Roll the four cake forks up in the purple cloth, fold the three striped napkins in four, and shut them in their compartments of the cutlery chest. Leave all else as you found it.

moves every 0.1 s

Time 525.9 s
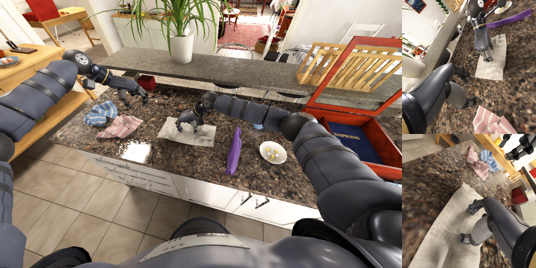C552 R484635363499600500403500524060t515509624i524584625m506584625r490540566l479539560e575579319 L430598371502600501409502459044t515483624i523424625m506423625r490460566l478461559e384561289 E494552

R500506500
R500508500t500501501
Rm500501501
R501508500
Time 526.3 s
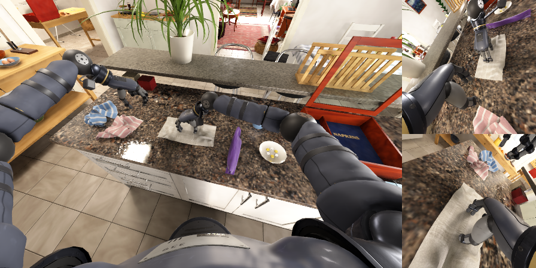C551 R483635364500600500403500524060t515508624i524584625m506583625r490540566l479539560e575580319 L430598371502600501409502459044t515483624i523424625m506423625r490460566l478461559e384561290 E494552

Rm500502501
hold
Rt500502500
R501509500m500503501
Rt500502500
Rt500503500
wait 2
Rt500509500i500491500m500493501
R501509500t500503500i500498500m500500501
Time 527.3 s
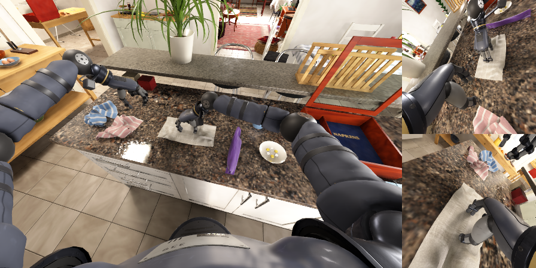C551 R483635364499600500403499524056t515510624i524580625m506582625r490540566l479539560e575580319 L430598371502600501409502459044t515483624i523424625m506423625r490460566l478461559e384561290 E494552

Rt500507500i499497500m500497500r500500499l500500499
Rt501512499i499497500m500495499r500500497l501500497
hold
Ri500496500r500500497
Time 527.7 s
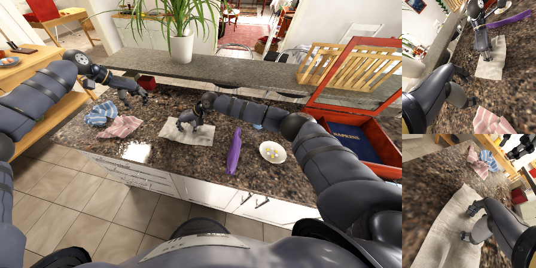C551 R483635364500600500403500524046t515517624i523578625m506577624r491540563l479539557e575580319 L430598371502600501409502459044t515483624i523424625m506423625r490460566l478461559e384561289 E494552

Rt501510500i500495500m500496500r500500497l501500498
Rt501508500i500495500m500496500l500500498
Ri500495500m500496500r500500497l500500498
Rt501507500i500495500m500496500r500500497l500500498
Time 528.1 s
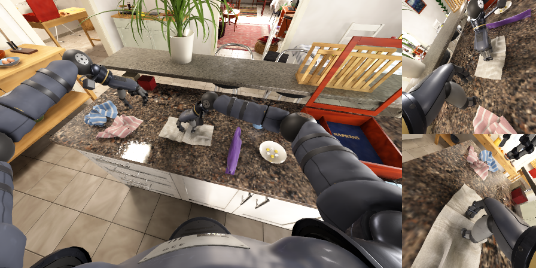C551 R483635364499600500403499524035t515523624i523574625m506573624r491540560l479539555e575580319 L430598371502600501409502459044t515483624i523424625m506423625r490460566l478461559e384561289 E494552

Rt500507500i500495500m500496500l500501498
R501510499t500506499i500495499r499501498l500501498
Rt500506499i500495500m500496500l500501498
R501509500t500503500m500498500
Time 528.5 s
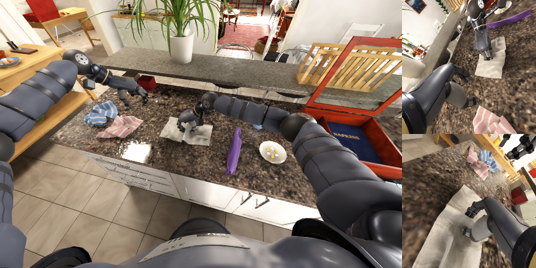C551 R483635363499600500403499524025t515529623i523569625m506568624r490540558l478541552e575580319 L430598371502600501409502459044t515483624i523424625m506423625r490460566l478461559e384561289 E494552

Rt500500501i500498500r500502499l500501499
Ri500499500r500502500l500500501
Rt500498500r500501502l500500502
Rt500498501m500500501r500500503l501499503
Rt500497501r500499504l501499503
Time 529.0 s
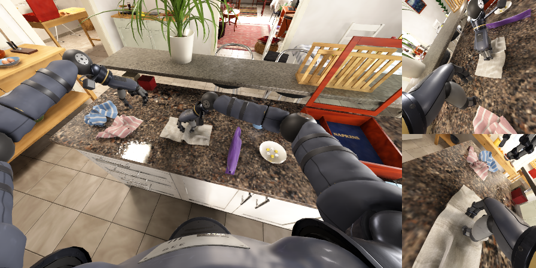C551 R483635363499600500403499524024t515529623i523568625m506568624r490542559l478541554e575580319 L430598371502600501409502459044t515483624i523424625m506423625r490460566l478461559e384561289 E494552

Rt500501500i500498500m500499500
Rt501505499i500496500m500497499r500500499l500500499
Rt501506499
R502508499m500497499r500500497
